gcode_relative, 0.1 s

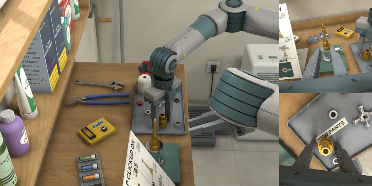R 679 -119 863, 0 0 -100, -59 -81 0, 52. L 566 44 1010, 90 14 -42, 16 -99 0, 26. Base. Camera 554 853 1775, 16 -76 -62, -98 -20 -1

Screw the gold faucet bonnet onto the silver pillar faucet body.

T1 G91 G1 X0.1 Y0.0 Z0.0 A-0.1 B0.4 C0.0 S12.1
